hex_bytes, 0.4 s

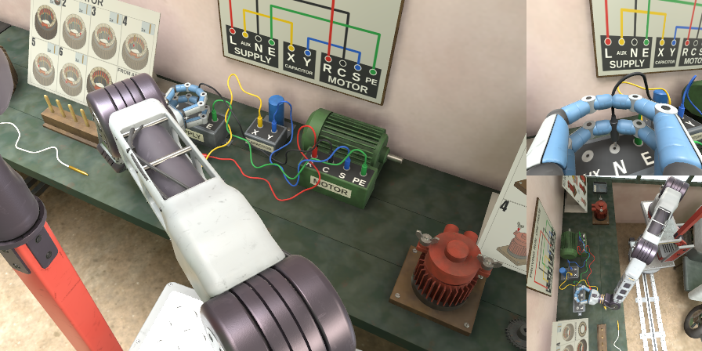R -172 843 975, 67 0 74, 74 1 -67, 0, tips 19 -8 131, 18 4 131, -18 10 128, -18 -11 129. Base. Camera 965, -2 76 65, 100 2 0

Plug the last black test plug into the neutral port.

7E67ED828800800800FFF800800800800800800800800800800800800800800800
